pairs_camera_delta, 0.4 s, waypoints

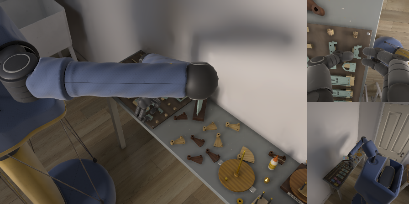R -22 71 1538, 6 66 75, -73 54 -42, 21, tips 0 -22 159, 15 21 160, -15 21 160. Base. Camera 2033, -5 -66 -75

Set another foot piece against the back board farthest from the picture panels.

position x=+2 y=+8 z=+10 grip=-1 thumb thumb_x=+0 thumb_y=-1 thumb_z=+0 index index_x=+0 index_y=+0 index_z=+0 middle middle_x=+0 middle_y=+0 middle_z=+0
